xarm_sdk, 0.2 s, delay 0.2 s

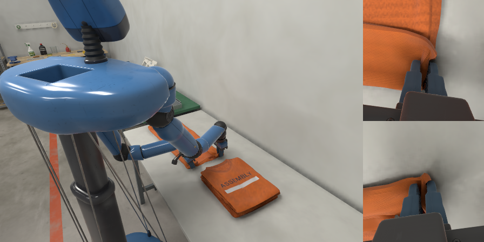R 646 -226 18, 15 3 -99, -50 -86 -10, 11. L 454 -121 19, 34 -9 -93, -50 -86 -10, 11. Base. Camera -480 -687 902, 74 49 -46, 53 -85 -5
right.set_servo_cartesian([646.1, -225.8, 17.7, -174.1, -6.3, -30.9])
right.set_gripper_position(103)
left.set_servo_cartesian([453.9, -120.9, 19.5, -174.0, -20.1, -32.2])
left.set_gripper_position(102)
base.move(0.0, 0.0, 0.0)

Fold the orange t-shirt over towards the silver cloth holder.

right.set_servo_cartesian([645.6, -227.2, 14.5, -174.5, -5.9, -30.9])
right.set_gripper_position(48)
left.set_servo_cartesian([453.6, -121.0, 17.3, -174.1, -20.0, -32.1])
left.set_gripper_position(48)
